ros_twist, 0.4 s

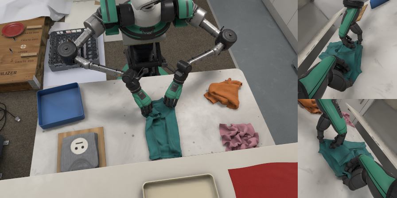R 544 -81 17, 1 0 -100, 82 57 1, 16, tips 16 33 123, 21 63 125, 4 66 124, -13 63 121, -28 66 110. L 523 55 18, 0 0 -100, -77 64 0, 25, tips 15 -27 125, 21 -67 125, 4 -67 125, -13 -67 122, -27 -69 110. Base. Camera 1155 -195 1093, -52 11 -85, 18 98 2

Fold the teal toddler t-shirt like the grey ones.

right_twist: {linear: {x: 0.000, y: 0.000, z: 0.000}, angular: {x: 0.00, y: 0.00, z: 0.00}}
right_gripper: {position: 0.000}
right_thumb: {thumb_x: 0.000, thumb_y: 0.010, thumb_z: -0.004}
right_index: {index_x: 0.000, index_y: -0.010, index_z: -0.003}
right_middle: {middle_x: 0.000, middle_y: -0.011, middle_z: -0.004}
right_ring: {ring_x: 0.000, ring_y: -0.007, ring_z: 0.000}
right_little: {little_x: 0.000, little_y: -0.007, little_z: 0.000}
left_twist: {linear: {x: 0.001, y: -0.003, z: -0.001}, angular: {x: 0.00, y: 0.00, z: 0.00}}
left_gripper: {position: 0.007}
left_thumb: {thumb_x: 0.003, thumb_y: -0.037, thumb_z: -0.012}
left_index: {index_x: -0.003, index_y: 0.025, index_z: -0.007}
left_middle: {middle_x: 0.002, middle_y: 0.011, middle_z: -0.003}
left_ring: {ring_x: 0.000, ring_y: 0.012, ring_z: 0.000}
left_little: {little_x: 0.000, little_y: 0.015, little_z: 0.000}
cmd_vel: {linear: {x: 0.000, y: 0.000}, angular: {z: 0.000}}
